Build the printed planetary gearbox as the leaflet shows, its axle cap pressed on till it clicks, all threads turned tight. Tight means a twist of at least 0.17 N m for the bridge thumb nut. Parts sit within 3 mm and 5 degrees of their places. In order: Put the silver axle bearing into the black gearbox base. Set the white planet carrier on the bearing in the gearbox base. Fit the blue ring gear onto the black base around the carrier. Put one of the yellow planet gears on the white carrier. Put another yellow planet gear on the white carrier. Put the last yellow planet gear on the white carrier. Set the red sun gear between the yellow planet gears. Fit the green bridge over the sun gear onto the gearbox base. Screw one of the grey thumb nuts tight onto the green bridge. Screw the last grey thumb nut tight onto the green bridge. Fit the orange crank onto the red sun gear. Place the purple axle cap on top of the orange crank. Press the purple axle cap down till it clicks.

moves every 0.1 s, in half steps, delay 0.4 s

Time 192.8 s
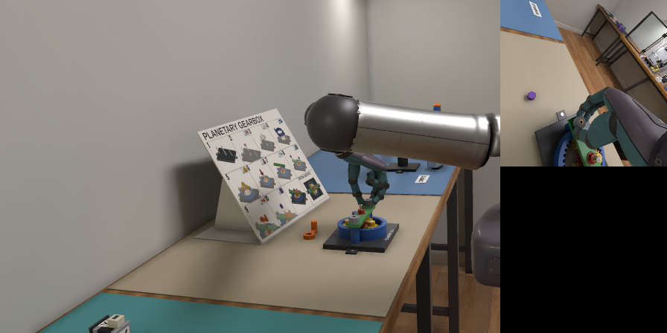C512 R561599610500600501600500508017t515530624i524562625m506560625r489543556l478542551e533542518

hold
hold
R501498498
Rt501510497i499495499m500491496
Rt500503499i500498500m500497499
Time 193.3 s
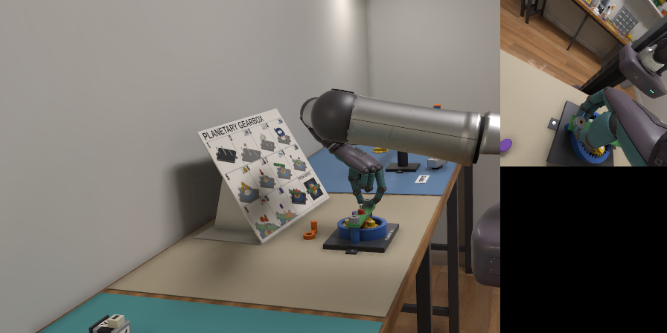C512 R561599609501600501582500443017t515530624i524562625m506560625r489543556l478542551e538539535

Rt500499500i500501500m500501500
Rt500497500i500503500m500503500
Rt500496500i500505500m500505500
hold
Rt500499500m500505500r500499501l500499501
Rr501497503
R503498499499492502500i500501500r500498506l501498505
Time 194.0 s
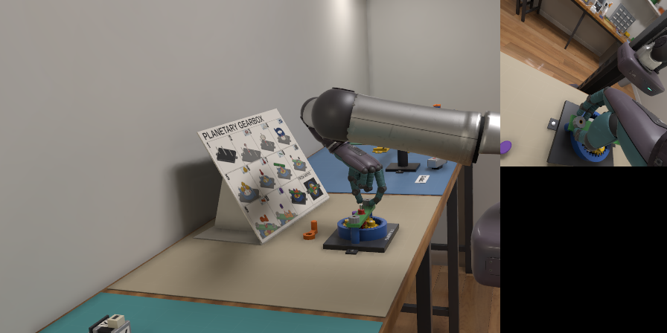C512 R561599609501600501582500443023t515526624i524565626m507563625r489543556l478542551e538538535

R502500501499452502500l501499503
R502500501500404500500r500500503l501499506
R501498498500366500500r500500502e478476374
R501496498501350498500r500500502l501499504
R501496498501344498500r500500502l500500502
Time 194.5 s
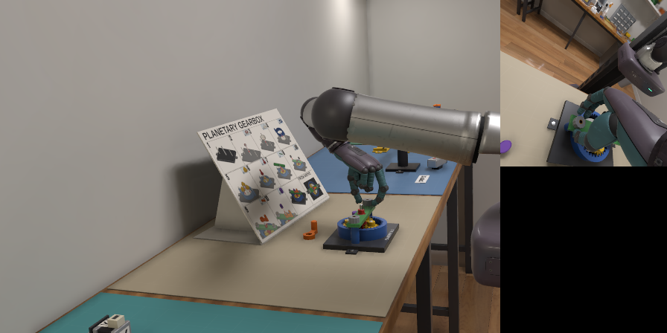C512 R561599610500600500585500448028t515525624i524568626m507568625r490540561l478540555e537538534

R501498498501342498500r500500502
R503498499501342498500r500500502
R503498497502344496500
R505500498503356497500
R505502498503370499500
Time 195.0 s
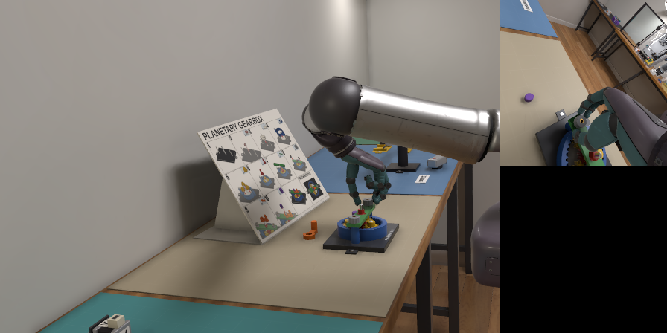C512 R561599610499600500591501542028t515525624i524568626m507568625r490540564l478539559e536528509

R503500499503388499500
R500496500502410501500
R500492500504432502500
R500494500504446502500
R500494500502452501500
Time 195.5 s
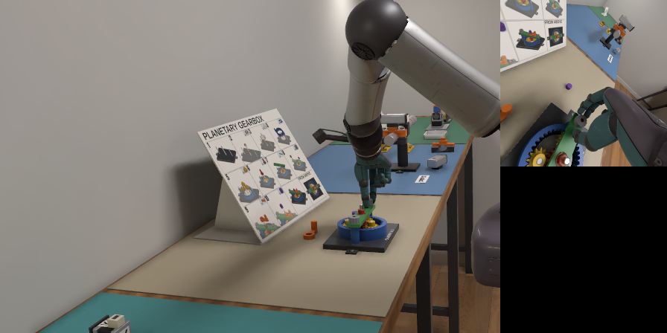C512 R561600609501600498517502599028t515525624i524568626m507568625r490540566l478539560e558494512

R500496500502454501500
R502496501499456502500
R502496501499456502500
R500496500499454502500
R500496500499454502500
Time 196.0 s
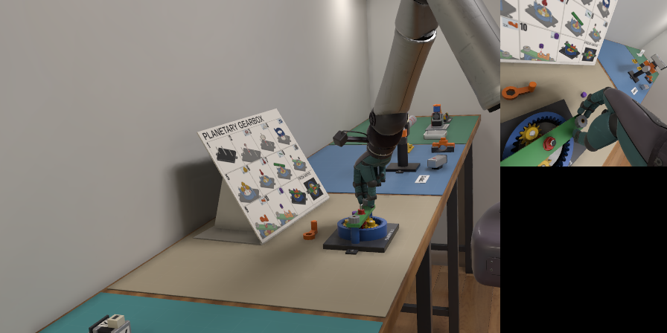C512 R561600609501600500475500597028t515525624i524568626m507568625r490540566l478539560e584479529

R501496498499454502500
R501496498499454502500
R501496498501454503500e600518550
R502496501501456503500
R500498500499440502500
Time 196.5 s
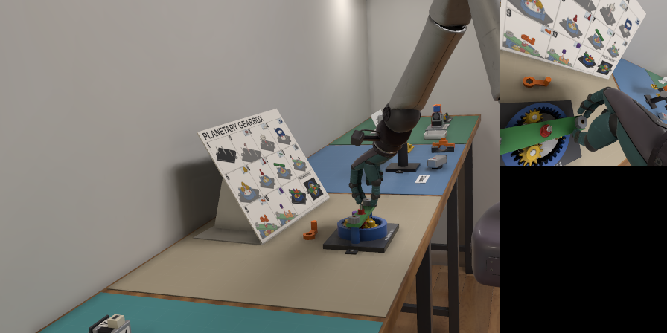C512 R561600609501600500446501584028t515525624i524568626m507568625r490540566l478539560e607478543

R500498500499412502500
R500498500499384502500
R504496502499364502500
R504496502501352503500
R504498500499346502500
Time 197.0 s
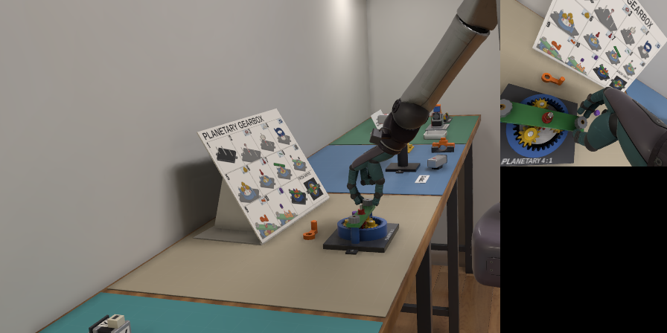C512 R561599609501600500418501558028t515525624i524568626m507568625r490540566l478539560e626482553

R504500500500344500500
R504502500498342499500
R503502497499342497500
R502504496499342497500
R502502496499344497500
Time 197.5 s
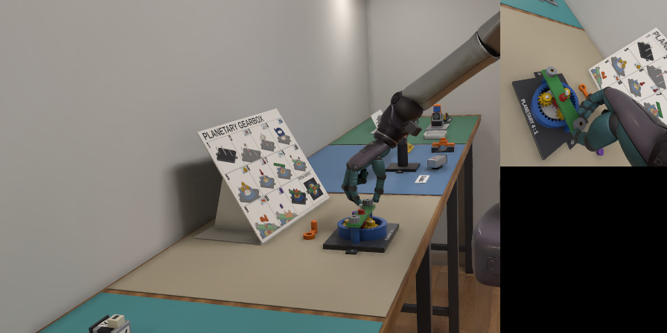C512 R561599609500600501407500463028t515525624i524568626m507568625r490540566l478539560e641502572

R502502496499344497500
R499500497500358496500
R500500496500400496500
R499500497500446496500
hold
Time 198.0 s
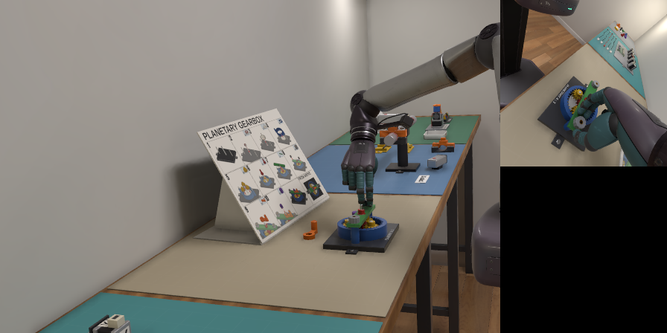C512 R561599610499600501489501401028t515525624i524568626m507568625r490540566l478539560e626517586

R501500498
hold
Rt500502500i500497500m500497500
Rt500505500i500494500m500495500
Ri500494500m500495500
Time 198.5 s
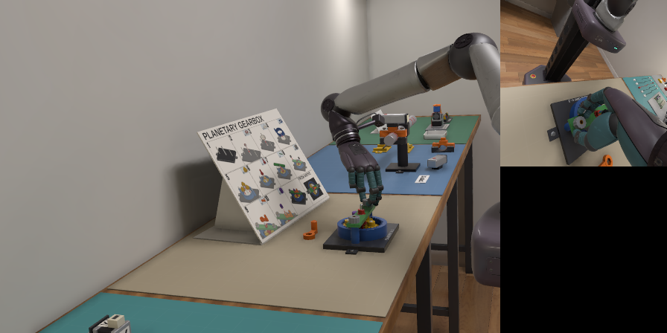C512 R561599610500600500533500405028t515525624i524568626m507568625r490540566l478539560e617520587

Rt499504500i500494500m500495500
Rt499499500i500494500m500495500
Rt500501500i500498500m500499500
R501498498t500506499i499497499m499498499l501500499
Rt501511497i499495498m499497498r500500497l501500497
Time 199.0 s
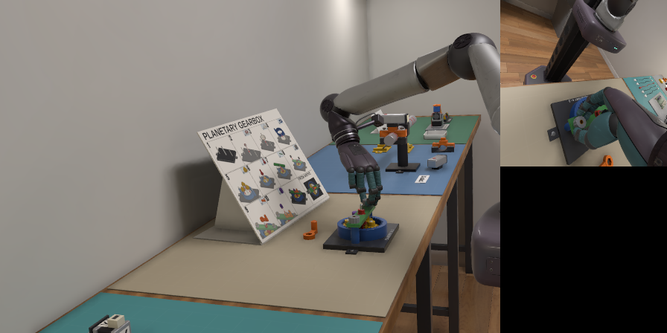C512 R561599610500600500533500405019t515528625i524562626m507563626r490540566l478539560e616520587

Rt501513496i499494497m500495497
R501498498500534500500r500500497
R501498498500580500500t501512497i498492498m500494498r500500497l501500498
R502498496502624501500l501500498
R502498496502646501500r500500497l500500498
R501498498502654501500t502512497r500500497l500500498
R501498498499658502500
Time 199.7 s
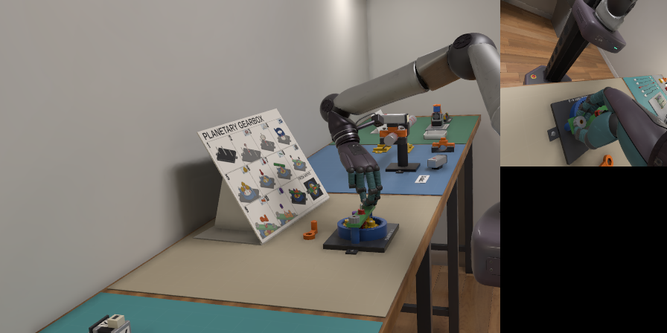C512 R561599610501600500525500403017t515530624i525561625m507562625r490540563l479539557e619519587

R501498498499658502500r500501498l500501498
R501498498501658503500
R501498498501658503500
R502498496502658501500m500496499r500501499l500501498
R502498496502652501500
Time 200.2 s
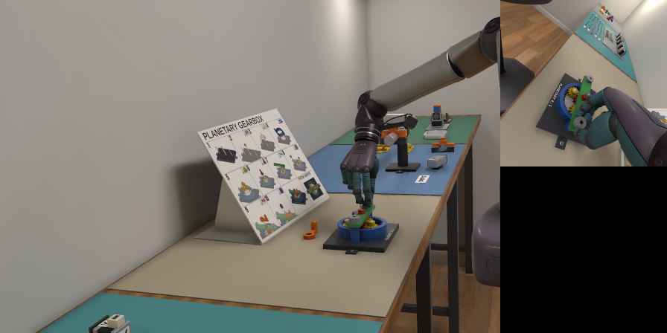C512 R561599610501600501432501426017t514529624i524561626m506561625r490540559l479540554e637507578

R502500496502644501500
R502500496502626501500t504513497m500495498r499501499l500501500
R502500496504598502500
R502498496503572499500
R502500496503556499500
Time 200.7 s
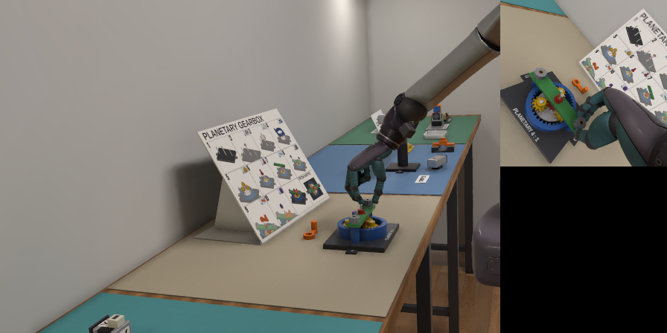C512 R561599610501600499403501525017t514529624i524560626m506561626r490541557l478541551e634488559

R502500496501548498500
R500500496501546498500
R500500496500544500500
R500500496501544498500
R500500496501544498500
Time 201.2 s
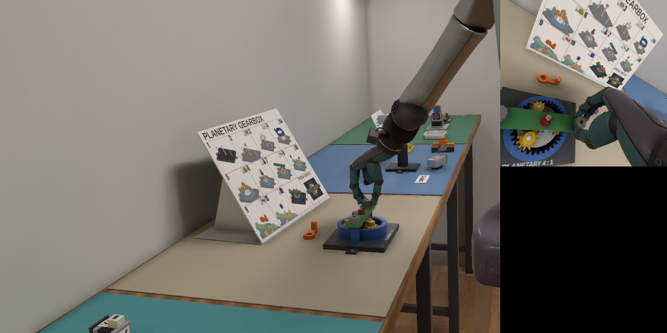C512 R561599610500600500436501577017t515529624i524561626m507561625r490542556l478542551e613479546

R500500496501544498500
R500500496501544498500
R500500496501544498500e381532424
R500500496501544498500
R500500496501544498500
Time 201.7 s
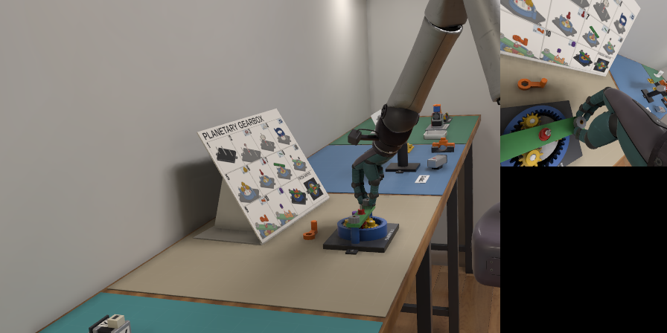C512 R561599610500600499463501593017t515530624i524561626m507561626r490542556l478542551e592478534

R502500496501558498500
R502500496501580498500e340618392
R499500497501600498500
R499498497501620498500
R499498497501634498500
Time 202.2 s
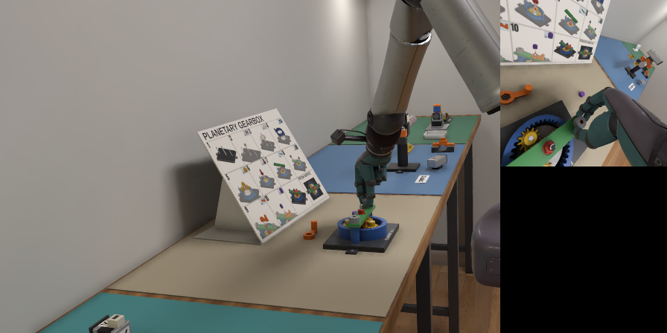C512 R561599610500600500494500600017t515530624i524561626m507562626r490542556l478542551e569486519

R499498497501644498500
R499500497501652498500
R499500497499656497500
R499500497499656497500e481588623
R499500497499656497500
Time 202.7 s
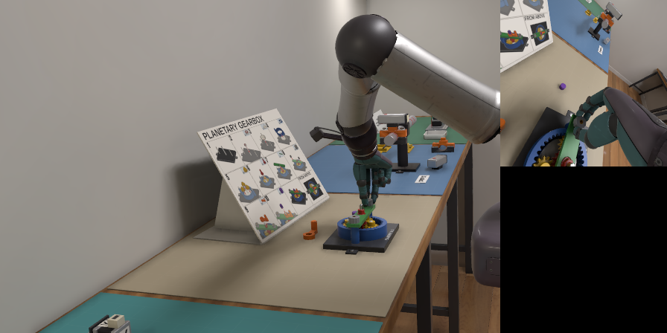C512 R561599610499600500564501577017t515530624i524561626m507562626r490542556l478542551e540519504

R501500498498654499500
R501498498496618498500
R501498498496570500500
hold
hold
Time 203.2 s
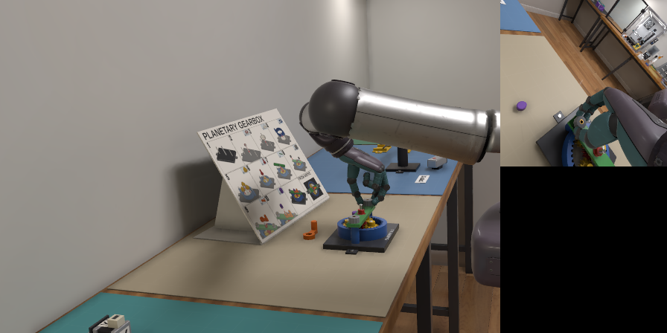C512 R561599610500600502598500481017t515530624i524562626m507562626r490542556l478542551e536536526

hold
hold
Rt501507498i499494498m500496498r500501500
Rt500501500i500499500m500499500r500501500
Rt500498500i500502500m500502500r500499500
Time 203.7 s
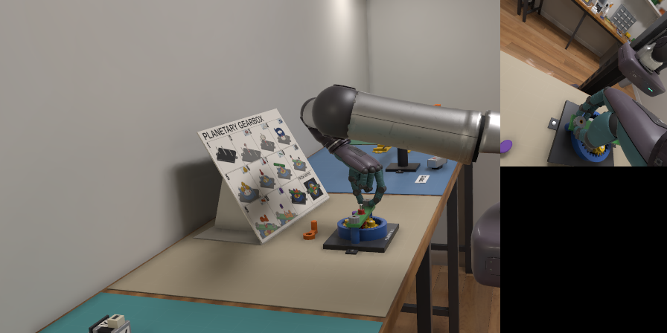C512 R561599610501600500582500443017t516530624i524562626m507562626r490542556l478542551e538537535

Rt500496500i500504500m500504500r500499500
Rt500494499i500508499m500507499r500499501l500499501
Rt499496500i499507499r500500503l500500503
Rt499499500i499503499m500503500r500499503l500499504
Rr500499507l501498506
R503500499500484500500i500498500
R503500499500438500500t500501500l501500502
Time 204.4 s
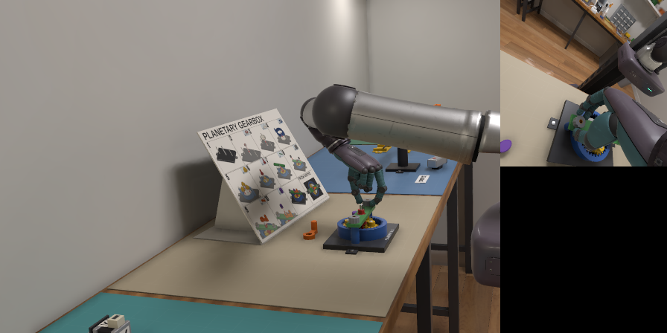C512 R561599609500600500583500443028t516525624i524568626m507567625r490541557l478542552e538537535

R503500499500392500500r500500502l500500501
R501498498500360500500l500500501
R501498498501348498500r500500501
R501496498501344498500
R503498499501342498500
